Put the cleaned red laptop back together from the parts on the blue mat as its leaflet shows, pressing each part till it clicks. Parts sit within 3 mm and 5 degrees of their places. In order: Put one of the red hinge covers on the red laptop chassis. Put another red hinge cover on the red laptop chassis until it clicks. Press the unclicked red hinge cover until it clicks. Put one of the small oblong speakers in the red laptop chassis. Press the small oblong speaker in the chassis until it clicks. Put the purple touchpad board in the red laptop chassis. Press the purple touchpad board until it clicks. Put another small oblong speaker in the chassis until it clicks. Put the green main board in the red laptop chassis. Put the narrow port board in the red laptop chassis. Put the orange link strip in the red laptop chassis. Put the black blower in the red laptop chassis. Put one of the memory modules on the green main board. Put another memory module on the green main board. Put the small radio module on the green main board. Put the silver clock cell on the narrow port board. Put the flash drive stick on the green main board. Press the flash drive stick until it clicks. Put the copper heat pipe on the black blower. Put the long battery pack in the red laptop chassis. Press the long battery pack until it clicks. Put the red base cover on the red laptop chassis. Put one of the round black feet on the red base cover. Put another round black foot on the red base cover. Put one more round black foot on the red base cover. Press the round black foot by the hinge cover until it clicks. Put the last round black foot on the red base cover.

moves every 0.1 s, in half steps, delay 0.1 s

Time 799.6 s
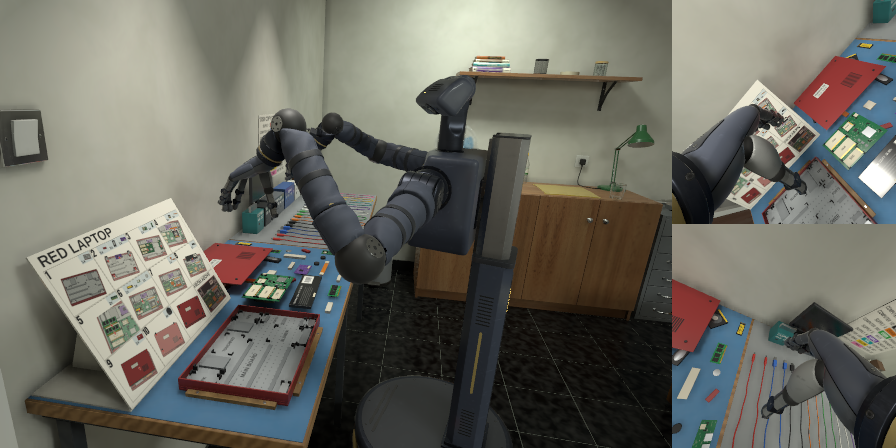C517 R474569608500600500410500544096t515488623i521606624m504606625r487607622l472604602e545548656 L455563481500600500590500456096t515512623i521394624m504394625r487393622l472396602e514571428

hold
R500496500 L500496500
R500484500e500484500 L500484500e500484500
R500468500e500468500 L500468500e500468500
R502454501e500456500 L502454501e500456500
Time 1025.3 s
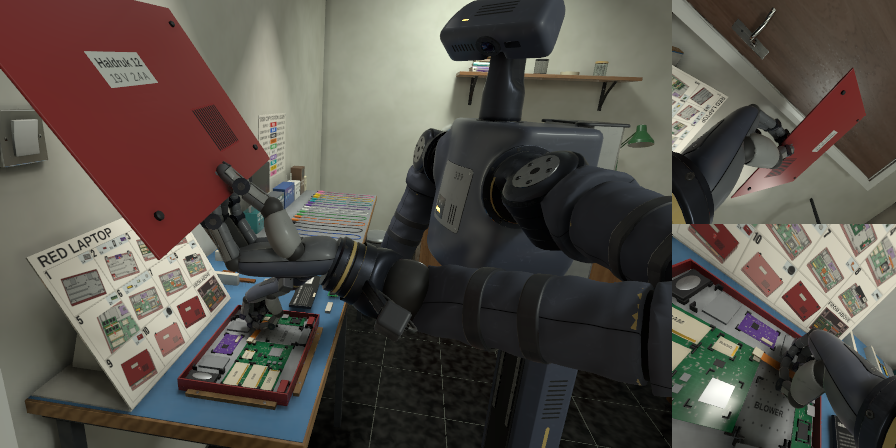C517 R463627454497600502403497524000t517540606i519552608m506543571r490540563l479539557e539608503 L473520346450414509586450505000t517459624i522447625m509449625r488452617l472447608e577530297

Rt500489500i498514500m500500502r500500502
Rt500492500m500500502
Rr500500501
hold
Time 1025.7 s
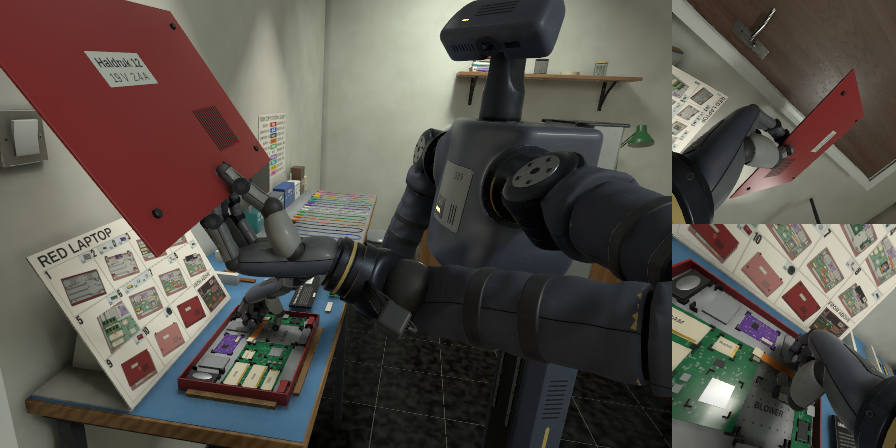C517 R463627454497600502403497524010t517529606i517566608m506543574r490540566l478539559e539608503 L473520346450414509586450505000t517459624i522447625m508449625r488452617l472447608e577530297

Ri500499500
Ri500499500
hold
R500492500
R500478500e485494506
R500472500e475490513
R499474502e475490513
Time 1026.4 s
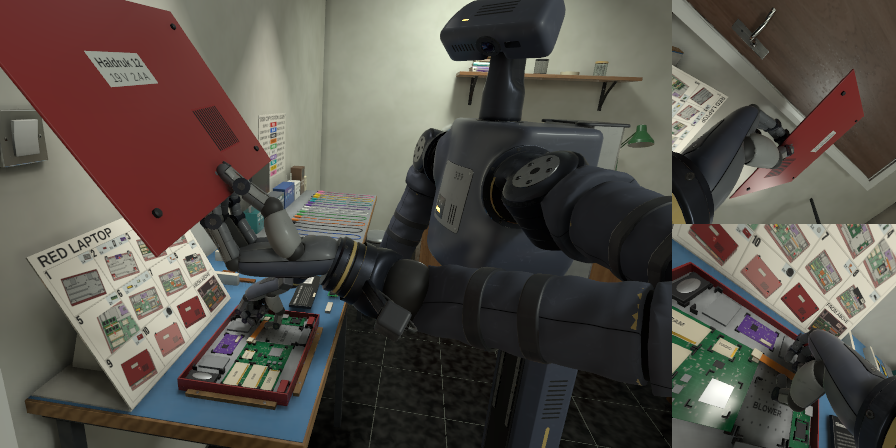C517 R463624453497600502403497524011t518528606i517566608m506543574r490540566l478539559e538607503 L473520346450414509586450505000t517459624i522447625m508449625r488452617l472447608e577530297

R500484500e484494508
R500492500
hold
hold
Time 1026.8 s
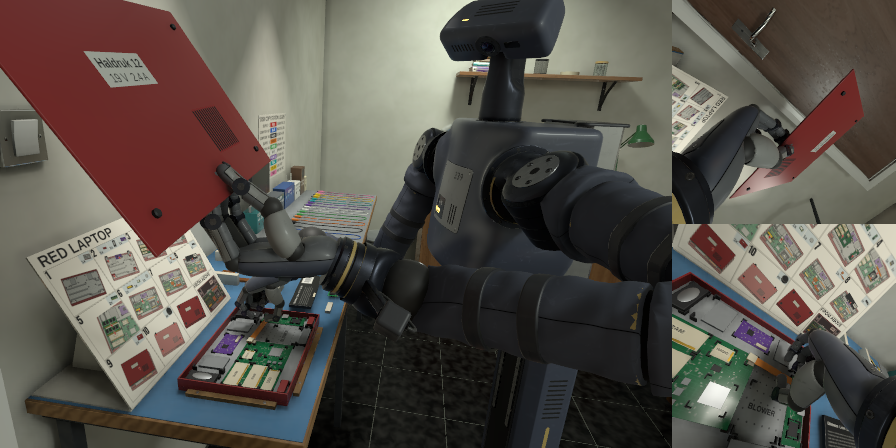C517 R463621453497600502403497524011t518528606i517566608m506543574r490540566l478539559e534606505 L473520346450414509586450505000t517459624i522447625m508449625r488452617l472447608e577530297

R500494500507500498500 Lm497514492
R500488500514500495500
R500488500519500495500
R501494498523500493500 Li497521489m501512493
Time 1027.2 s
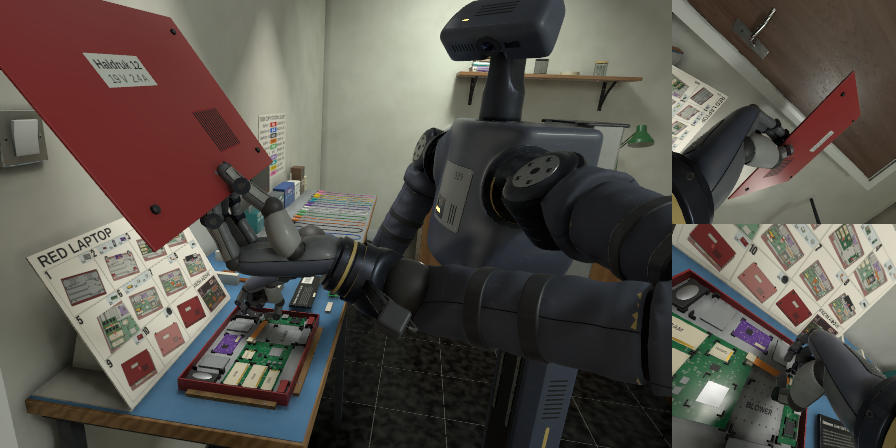C517 R463619454499600509403497524011t518528606i517566608m506543574r490540566l478539559e530605503 L473520346450414509586450505000t516459624i522446625m504450625r488453617l472447608e577530297

R501502498523500493500
R500508500520500493500
R500514500512500494500 Lm503510494
R502516501
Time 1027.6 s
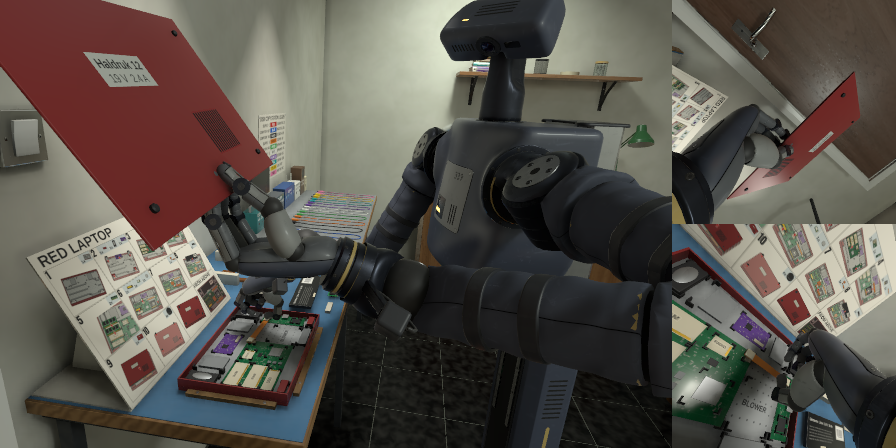C517 R463619454503597524403497523011t518528606i517566608m506543574r490540566l478539559e527603500 L473520346450414509586450505000t516459624i522447625m502450625r488453617l472447608e577530297

R502512501503500500500
hold
hold
hold
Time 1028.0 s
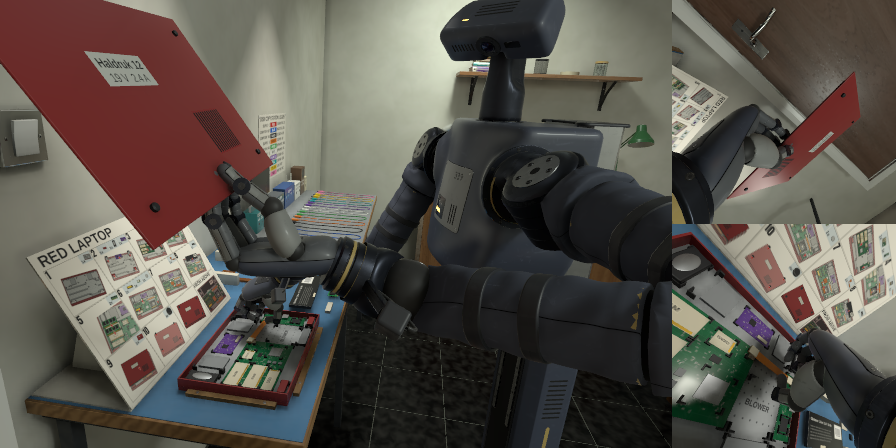C517 R463622454504596526403498523011t518528606i517566608m506543574r490540566l478539559e527604499 L473520346450414509586450505000t516459624i522447625m502450625r488453617l472447608e577530297

hold
R500492500
R500486500 Lt501462478m503511494
R500488500
hold
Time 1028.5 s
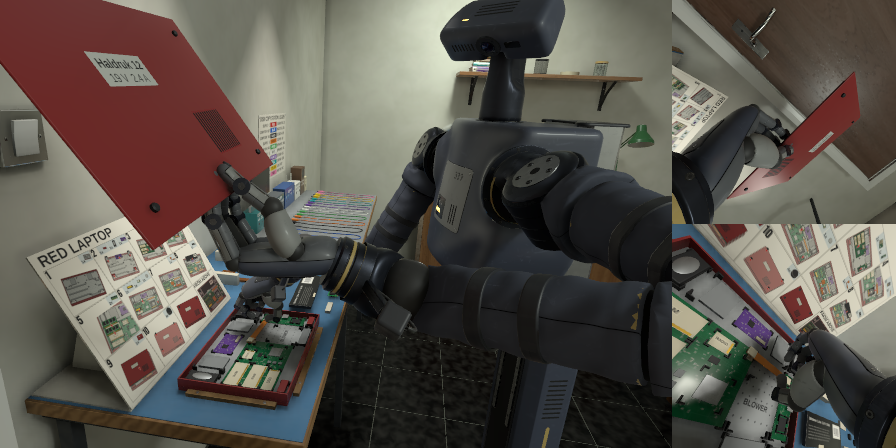C517 R463620454504596526403498523011t518528606i517566608m506543574r490540566l478539559e526603499 L473520346450414509586450505000t516459624i522447625m502450625r488453617l472447608e577530297

hold
hold
R502496501494500501500
R502492501488500503500
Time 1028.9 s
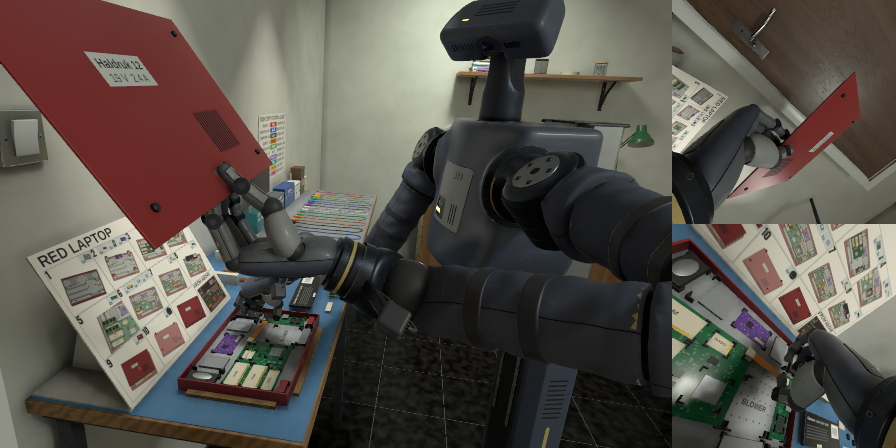C517 R463620454504597526403498523011t518528606i517566608m506543574r490540566l478539559e526603499 L473520346450414509586450505000t516459624i522447625m502450625r488453617l472447608e577530297

R499492502484498505500 Lt501462477m503512493
R499496502478498506500
R499502502476498505500
R499506502478498506500e523506525 Lm499511494
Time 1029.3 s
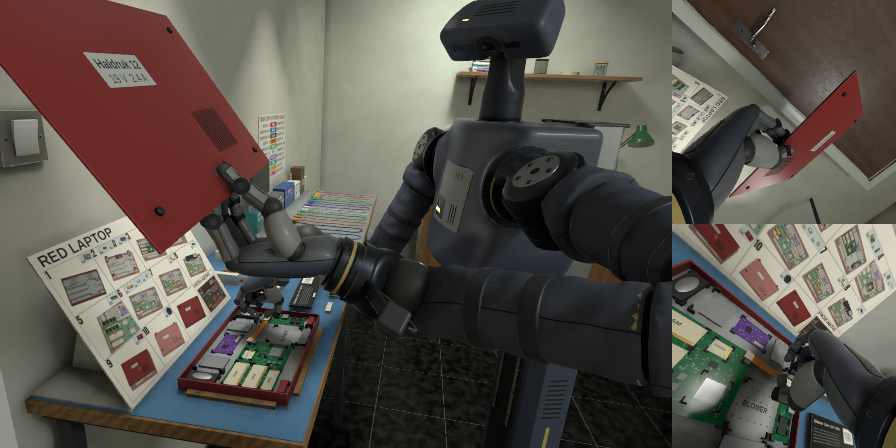C517 R463619454501600509403499522011t518528606i517566608m506543574r490540566l478539559e531605502 L473520346450414509586450505000t517459624i523447625m507449625r488452617l472447608e577530297

R500512503481498505500
R500518503485500503500
R500518500490500503500
R500518500
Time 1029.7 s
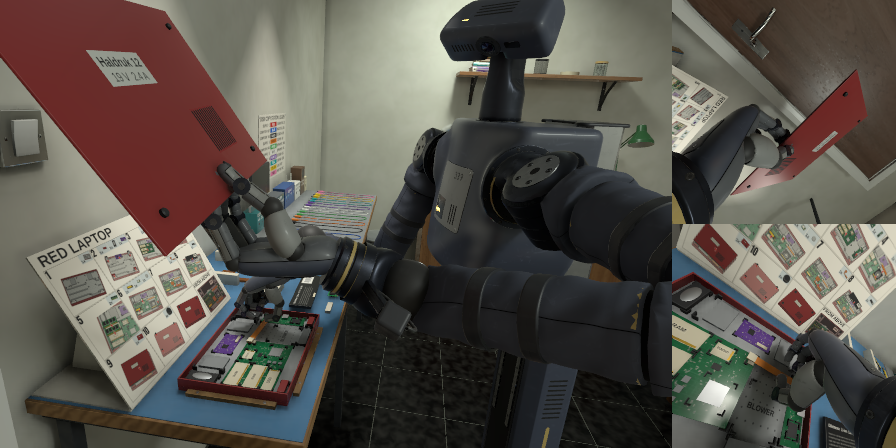C517 R462622454498600498402499522011t518528606i517566608m506543574r490540566l478539559e535606506 L473520346450414509586450505000t517459624i523447625m509449625r488452618l472447608e577531297

hold
hold
R500500500
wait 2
R501508498502500501500
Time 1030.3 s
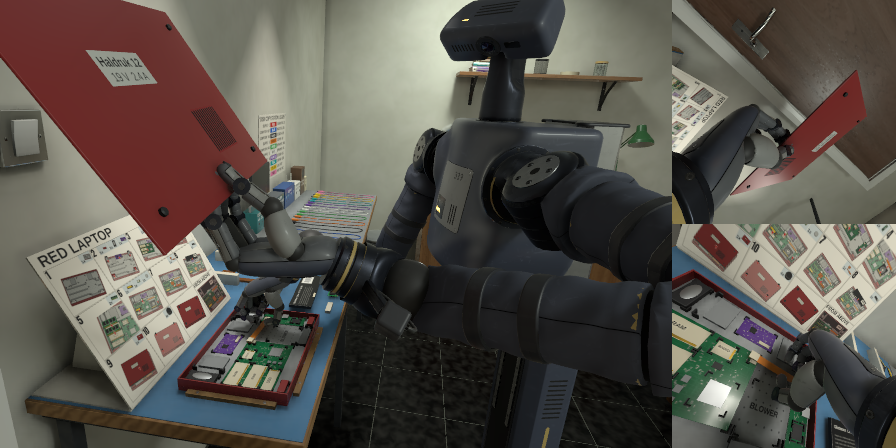C517 R462623454498600498402498522011t518528606i517566608m506543574r490540566l478539559e536606507 L473520346450414509586450505000t517459624i523447625m508449625r488452618l472447608e577531297

R501518498503502502500
R503518500
R502514501
hold
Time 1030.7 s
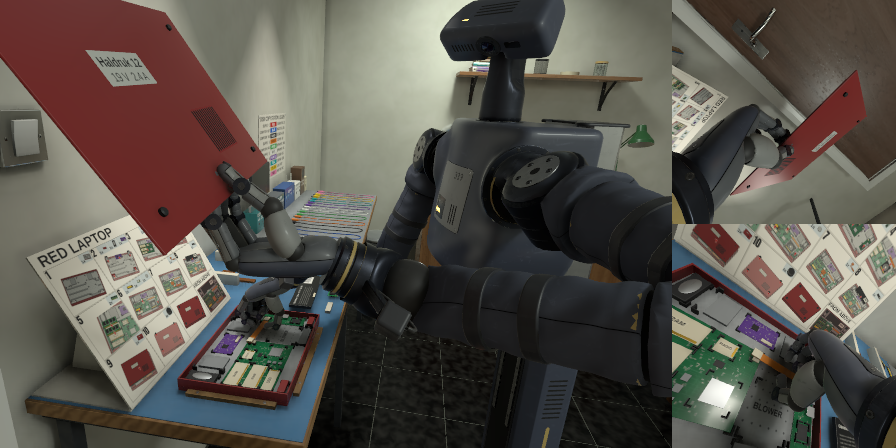C517 R463627453497600499403497523011t518528606i517566608m506543574r490540566l478539559e538607507 L473520346450414509586450505000t517459624i523447625m508449625r488452618l472447608e577531297

R500502500
Lt501462477i496520490m497513493r501503498
hold
Rt500504500i500496500
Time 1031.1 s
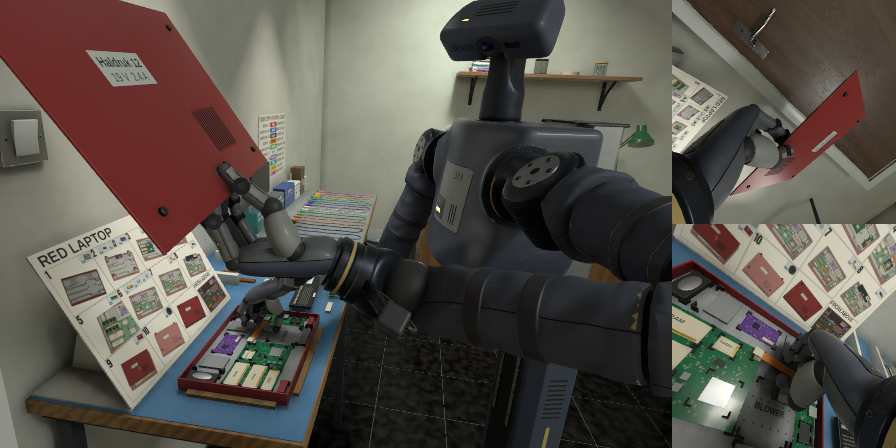C517 R462627453497600499403497523011t518528606i517566608m506543574r490540566l478539559e538607507 L473520346450414509586450505000t516459624i523447625m504449625r489452617l472447608e577531297

Rt500505500i501495500 Lm503510494r500502499
Ri501495500
Ri501495500
Rt500501500i500495500
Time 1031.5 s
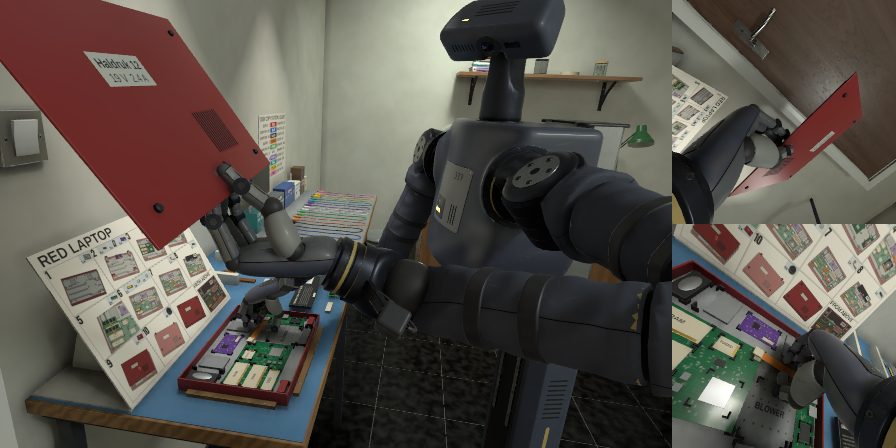C517 R462627453497600499403497523005t518532606i518561608m506543574r490540566l478539559e538607507 L473520346450414509586450505000t516459624i523447625m506449625r489452617l472447608e577531297

Rt500502500i500495500
Rt500503500i500495500
Rt500500499i500499500
Rt500501498i500498498m500500499r500500499
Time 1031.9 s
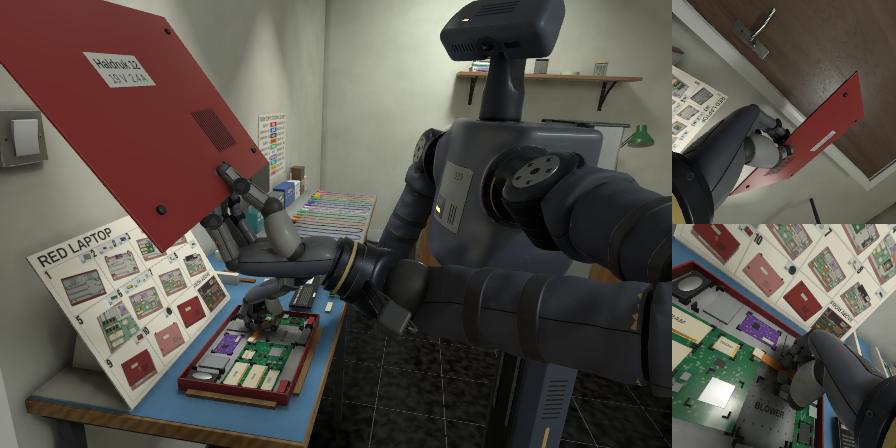C517 R462627453497600499403497523001t517534607i518557609m506543574r490540566l478539559e538607507 L473520346450414509586450505000t517459624i523447625m507449625r489452617l472447608e577530297

Rt501503498i501496497m500500497r500500497l501500497 Lm498512493
hold
Rt500504498m500500497r500500497
Ri501496498m500500497r500500497l500500498
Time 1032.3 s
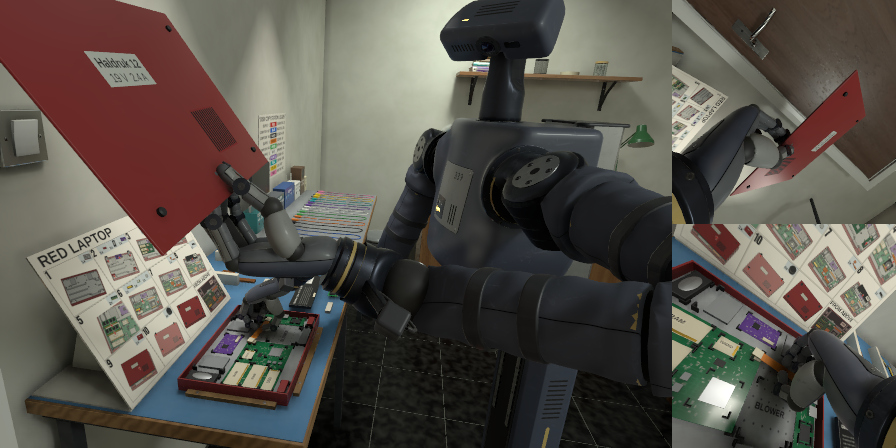C517 R462627453497600499403497523001t518534607i519556608m506543572r490540563l479539557e538607507 L473520346450414509586450505000t517459624i523447625m508449625r489452617l472447608e577531297

Rm500500497r500500497l500500498
Rm500500497r500500497l500501498
R500498500
R500488500m500500497r500501498l500501498
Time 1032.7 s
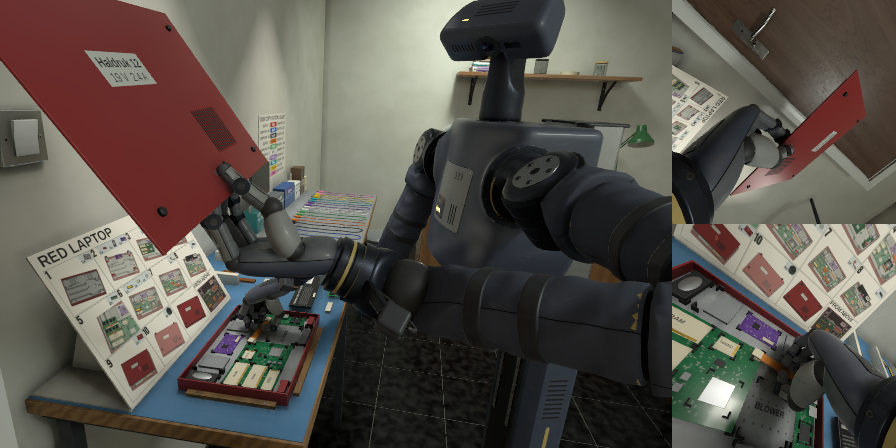C517 R462627453497600499403497523001t518534606i519556608m506543568r490540560l479539555e538607507 L473520346450414509586450505000t517459624i523447625m508449625r489452617l472447608e577531297

R500476500500498500500
R502474504500494497500
R505482506502490494500m500501499r499501499l500501499 Lm497513493
R504500505502490494500
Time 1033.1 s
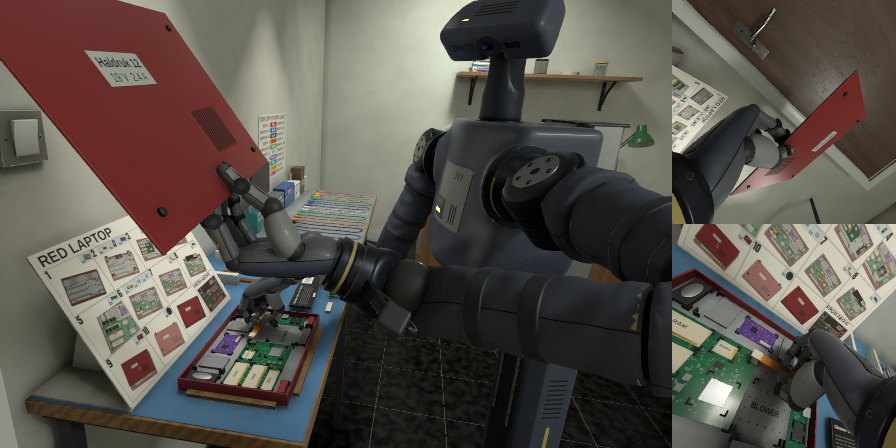C517 R463623454498600499402498520001t518534606i519556608m506543565r490541558l479540553e536606507 L473520346450414509586450505000t517459624i523447625m508449625r489452617l472447608e577531297

R500514503
R502514501 Li496521489m502509495
hold
hold
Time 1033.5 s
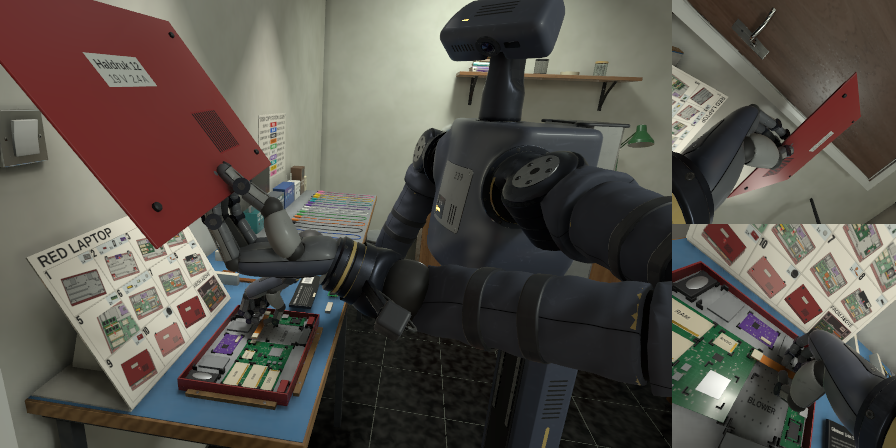C517 R463625454500600500401500516001t517534606i519556608m506544565r490542558l478541552e536606508 L473520346450414509586450505000t516459624i522447625m502450625r489452617l472447608e577531297

hold
hold
R497502500500502500500
R496504502500506500500 Li497522488m502510494
R497508500497506500500
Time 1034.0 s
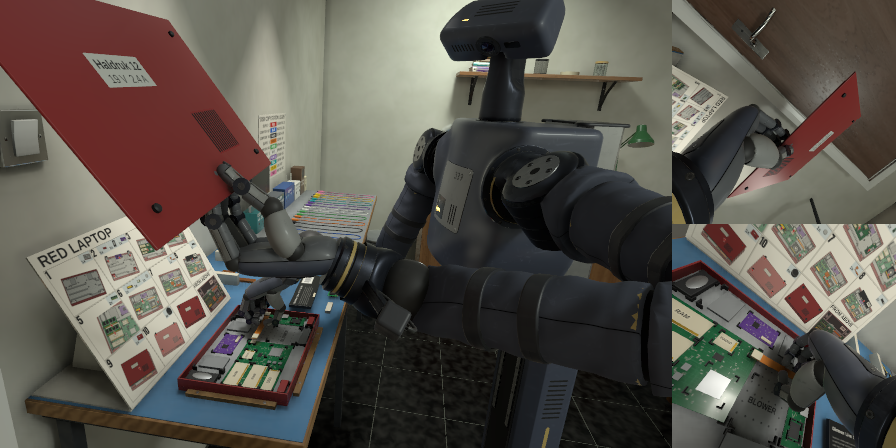C517 R463625454500600500402500517001t517534606i519556608m506544565r490542558l478541552e536606508 L473520346450414509586450505000t516459624i522447625m503449625r489452617l472447608e577531297

R498510499
hold
hold
hold
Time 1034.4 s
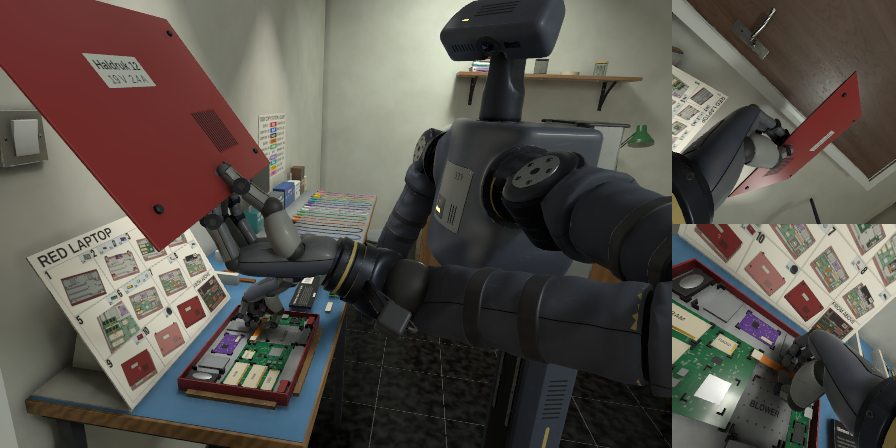C517 R463626454500600499402500519001t517534606i519556608m506544565r490542558l478541552e537606507 L473520346450414509586450505000t516459624i522447625m505449625r489452617l472447608e577531297

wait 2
R499500502503502500500
R499502502
R500502500503502500500
R502504501
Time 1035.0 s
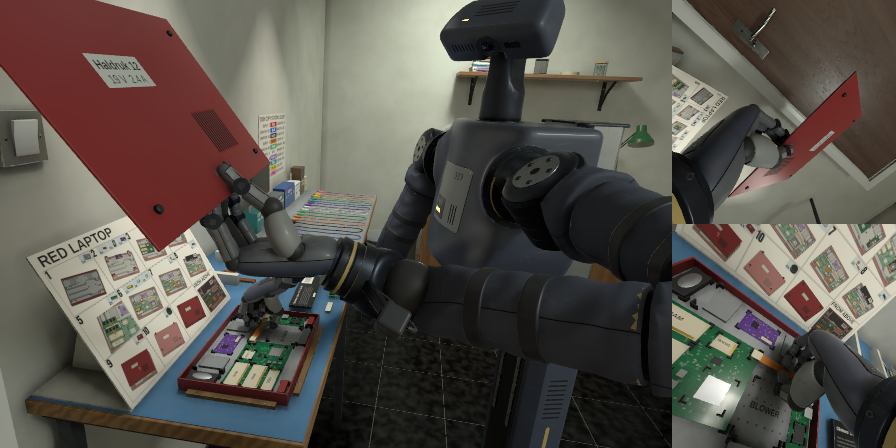C517 R462627454500600501402500521001t517534606i519556608m506544565r490542558l478541552e537606507 L473520346450414509586450505000t516459624i522447625m505449625r489452617l472447608e577531297

R502506501
R500508503500502500500
R500510500
R500514500
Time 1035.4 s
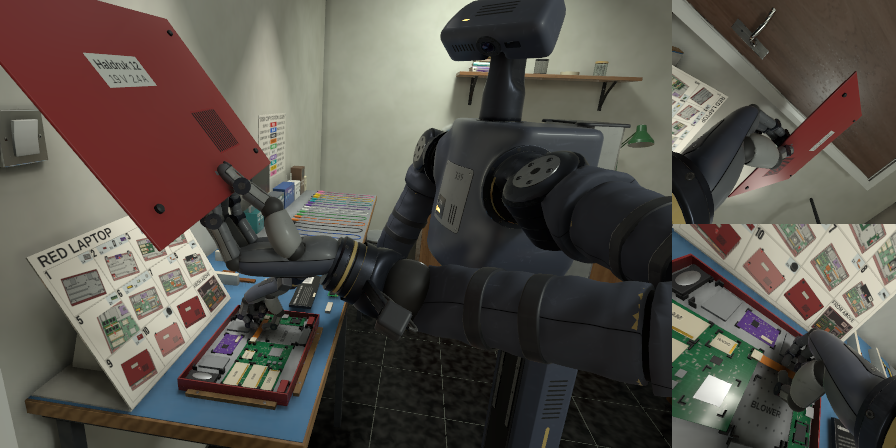C517 R462628454500600501402500522001t517534606i519557608m506544565r490542558l478541552e537606506 L473520346450414509586450505000t516459624i522447625m505449625r489452617l472447608e577530297

R499516502
R500518503t501503500r500501499
hold
hold
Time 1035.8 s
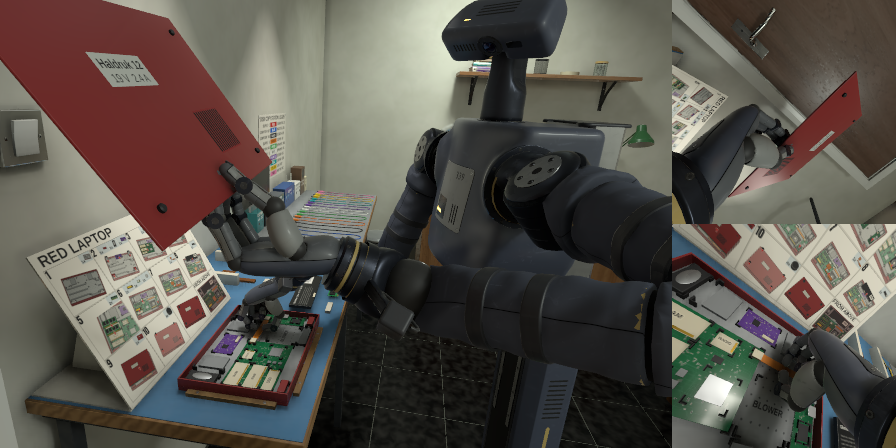C517 R463628454499600500402499522001t517535605i519557607m506544565r490542557l478541552e537607507 L473519346450414509587450505000t516459624i522447625m505449625r489452617l472447608e577530297

hold
R499502502t501501500i500498500
R499488502t500500499i500499500
R499478502t500498500i500502500
R499472502t500497500i500504499e485494503
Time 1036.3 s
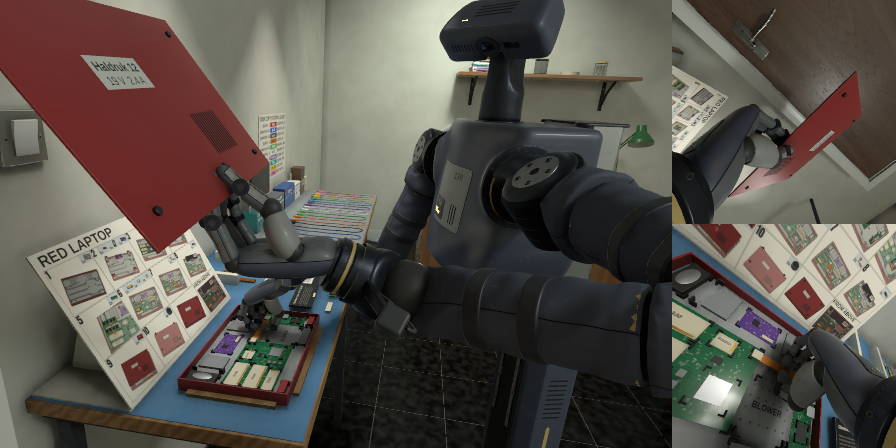C517 R462627455501600501402500522002t518533606i519556607m506544565r490542557l478541552e537607506 L472520346449414509586450505000t516459624i522447625m505449625r489452617l472447608e577531297

R502480501
Rt500499500i499504500m500499504r500500503l500500502
Rm500500506r500500504l501498505
Rm500500506r500499503l500499504
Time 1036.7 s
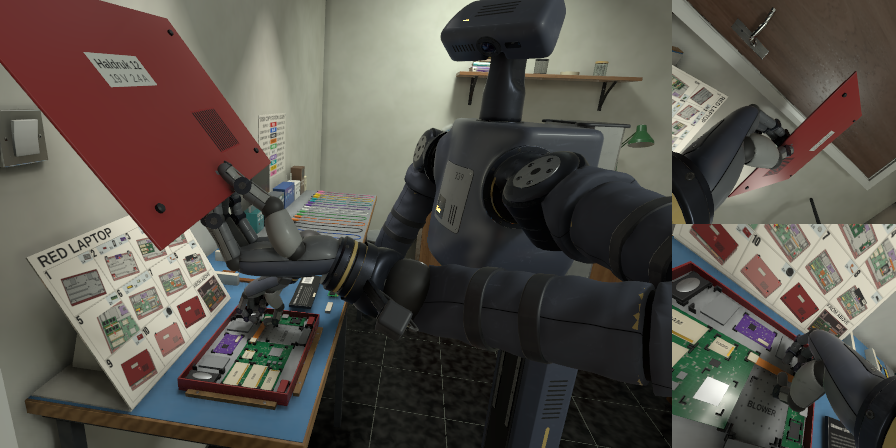C517 R462624455500600501402500522006t518531606i518562607m506544568r490542560l478541554e535606507 L473520346450414509586450505000t516459624i522447625m505449625r489452617l472447608e577531297

R500498500t500498500i499503500m500500505r500497504l500500503
R500490500m500500502r500498504l500500502
R500484500m500500502
R500486500r500500502l500500501
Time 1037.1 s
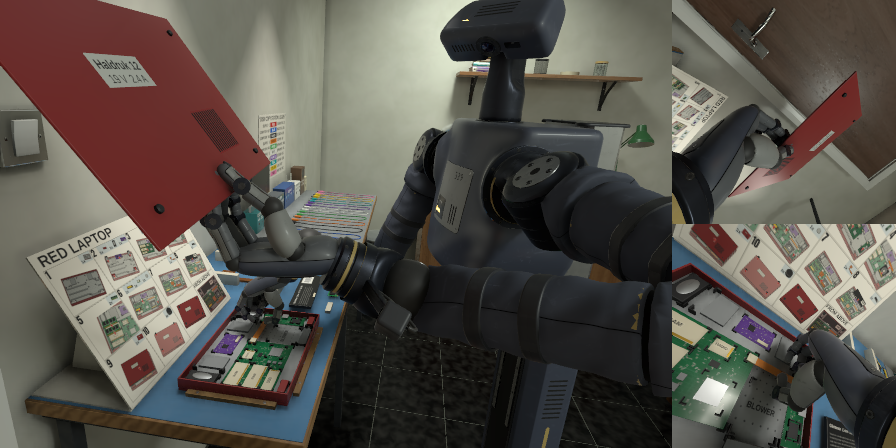C517 R462622455500600501402500522009t518529606i518564607m506544573r490540564l478540558e534606506 L473520346450414509586450505000t516459624i522447625m505449625r489452617l472447608e577531297

R500490500m500500502r500500502l500500501
R500494500
hold
R502498501l501499501
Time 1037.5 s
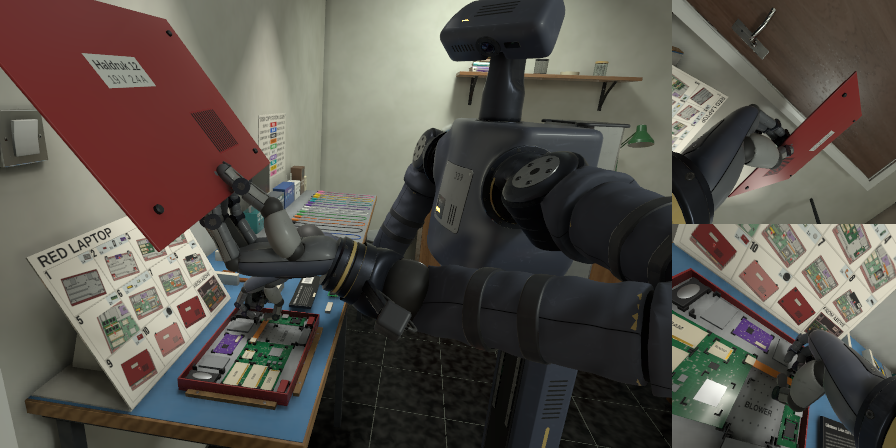C517 R462621455500600501402500522009t518529606i518565607m507544574r490540566l478540559e534606506 L473520346450414509586450505000t516459624i522447625m505449625r489452617l472447608e577531297

hold
Rt500500501i500500501
Rt500497505i499504507
Rt500487514i497516515
R500500500t501474518i498531516
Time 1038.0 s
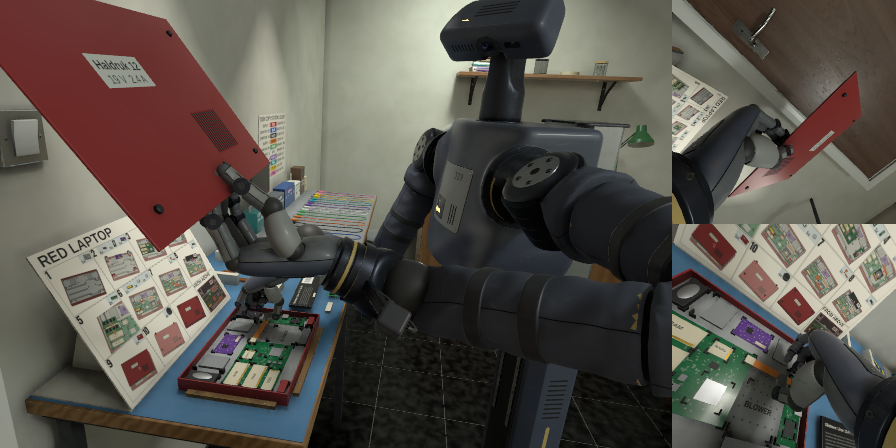C517 R462621455500600501402500522013t518527609i517568613m506544575r490540566l479539559e534606506 L473520346450414509586450505000t516459624i522447625m505449625r489452617l472447608e577531297

Rt499466512i499534508
Rt499472503
Rt497484498
Ri500502499
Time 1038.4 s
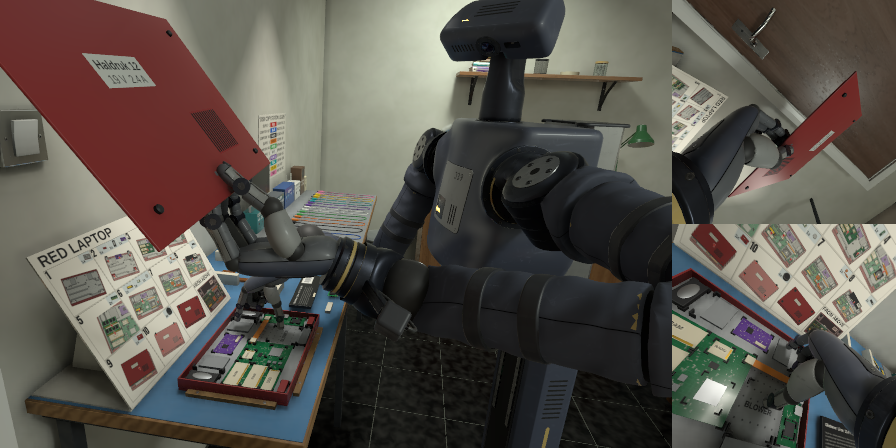C517 R462621455500600501402500522067t517491624i515604624m506544575r490540566l479539559e534606506 L473520346450414509586450505000t516459624i522447625m505449625r489452617l472447608e577531297

hold
R499498502t499504501i500496501
R496486512500502500500t500511501i500489500
R493474530500504500500t500512501i500490500
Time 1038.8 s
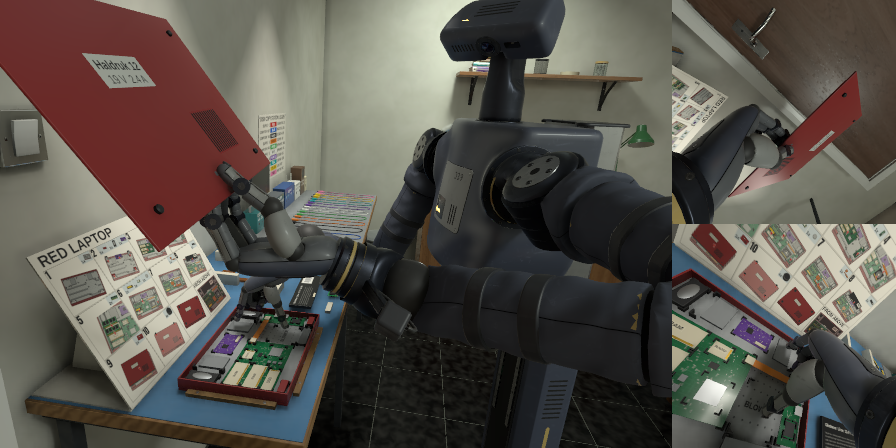C517 R462620455500600501402500522065t515491624i515599626m506544575r490540566l479539559e533605506 L473520346450414509586450505000t516459624i522447625m505449625r489452617l472447608e577531297

R484470553500508500500t500505501i500498500m500500499
R477474576500512500500t500522500i501483500m500500497r500501498l500500498
R474478591500514500500t500503500i500498500m499500500r500501500l501500500
R470482598500514500500t501519500i501481499m500500499r500501498l500500499
